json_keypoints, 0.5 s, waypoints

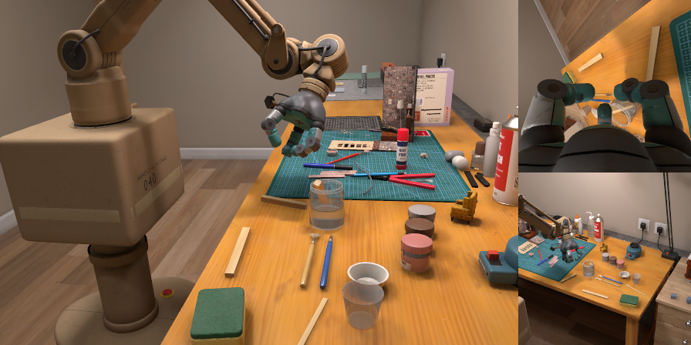R 560 -203 138, -38 -52 -77, 75 32 -59, 30, tips 0 -25 110, 22 13 110, -22 13 110. Camera 688 -1022 388, -21 92 -34, 98 20 -6
{"arm": {"points": [605.4, -140.9, 230.0, 541.1, -210.7, 152.6, 578.2, -194.9, 123.4], "thumb": [0.0, -25.3, 109.7], "index": [21.7, 12.6, 109.6], "middle": [-22.1, 12.7, 109.7]}}

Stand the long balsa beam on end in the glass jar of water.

{"arm": {"points": [541.7, -144.8, 231.2, 488.6, -169.4, 123.5, 536.5, -169.2, 111.2], "index": [21.6, 12.9, 109.5], "middle": [-22.0, 13.1, 109.7]}}
